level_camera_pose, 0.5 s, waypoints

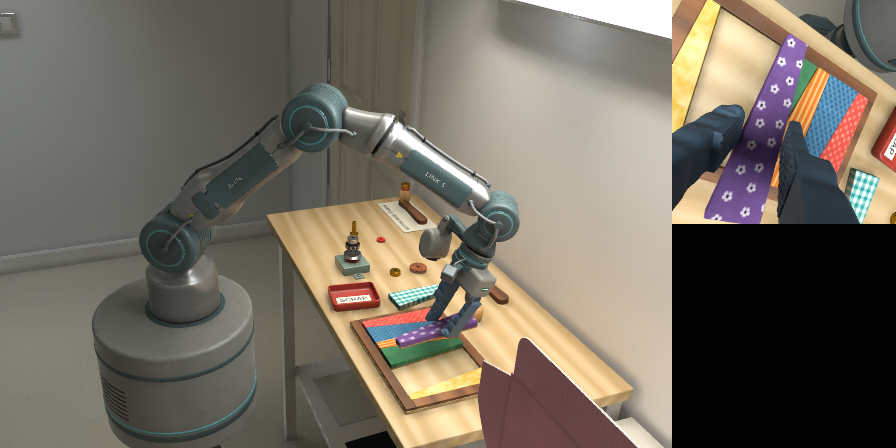R 207 748 1095, -38 92 5, -47 -24 85, 35. Base. Camera 844, 1 45 90, 100 -1 0
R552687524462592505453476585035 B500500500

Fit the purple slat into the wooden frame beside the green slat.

R551695518456589505459474588029
